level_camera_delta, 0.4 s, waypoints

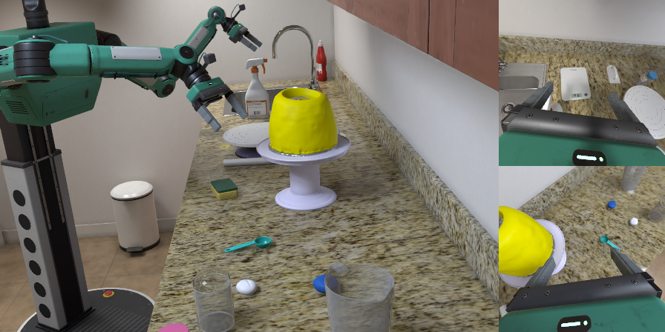R -82 399 1481, 57 72 -40, -57 0 -82, 110. L 3 351 2459, 75 65 -15, -19 0 -98, 110. Base. Camera 687, -3 34 94, 100 8 0

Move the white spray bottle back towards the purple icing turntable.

R500500500 L447518569500496500500 B500500500
